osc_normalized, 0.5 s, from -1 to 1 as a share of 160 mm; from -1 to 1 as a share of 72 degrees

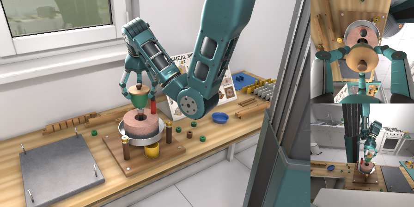R 341 -211 232, 0 0 -100, -23 97 0, 69, tips 0 -43 152, 36 21 152, -39 22 152. Base. Camera 140 552 633, 16 -85 -50, -98 -18 -2

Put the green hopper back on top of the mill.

[-0.003, -0.007, -0.295, 0.002, 0.001, 0.000, 0.26, 0.000, 0.000, 0.000, 0.000, 0.000, 0.006, 0.004, 0.010, 0.005, 0.000, 0.000, 0.000]
